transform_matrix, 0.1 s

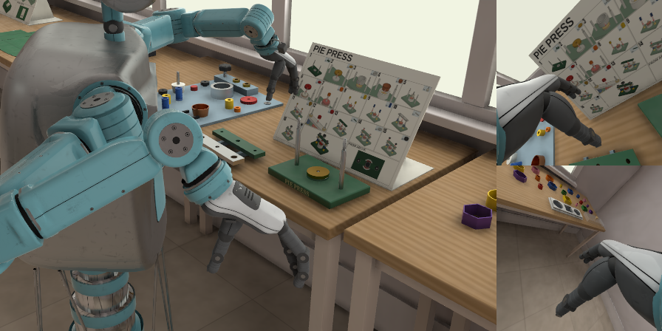R 271 -479 222, 0 0 -100, 96 -29 0, 96, tips 15 -12 123, 21 106 124, 4 106 125. L 484 376 168, -5 -8 -100, -75 -66 9, 93, tips 15 7 124, 24 -101 126, 6 -101 125. Base. Camera 153 -1137 710, 14 89 -44, 99 -15 1
right matrix: 0.294 0.956 -0.002 0.271 0.956 -0.294 0.000 -0.479 0.000 -0.002 -1.000 0.222; gripper: 0.096; thumb: 0.015 -0.012 0.123; index: 0.021 0.106 0.124; middle: 0.004 0.106 0.125
left matrix: 0.659 -0.750 -0.049 0.484 -0.752 -0.655 -0.076 0.376 0.024 0.087 -0.996 0.168; gripper: 0.093; thumb: 0.015 0.007 0.124; index: 0.024 -0.101 0.126; middle: 0.006 -0.101 0.125
base: 0.000 0.000 0.000

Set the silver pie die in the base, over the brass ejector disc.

right matrix: 0.294 0.956 -0.003 0.271 0.956 -0.294 -0.001 -0.479 -0.001 -0.003 -1.000 0.222
left matrix: 0.707 -0.706 -0.041 0.470 -0.707 -0.704 -0.071 0.429 0.021 0.079 -0.997 0.161
